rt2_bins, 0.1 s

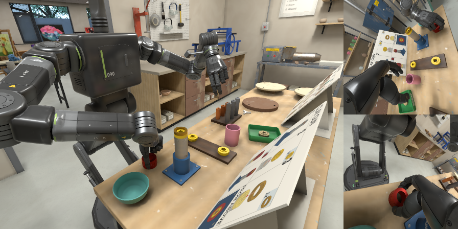R 347 -122 824, 0 0 -100, -62 78 0, 50, tips 15 14 125, 23 78 125, 6 78 125, -10 40 66, -22 39 59. L 455 212 1023, 26 14 -96, -48 88 0, 58, tips 15 -10 124, 24 -83 125, 6 -83 125, -10 -40 66, -22 -39 60. Base. Camera 739 -473 1247, -56 71 -42, 80 60 -4

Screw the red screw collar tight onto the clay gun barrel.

0 128 128 128 128 128 128 167 128 130 127 128 127 128 128 127 127 128 128 128 128 128 128 128 128 128 128 128 128 101 128 128 128 128 128 128 128 128 128 128 128 128 128 128 128 128 128 128
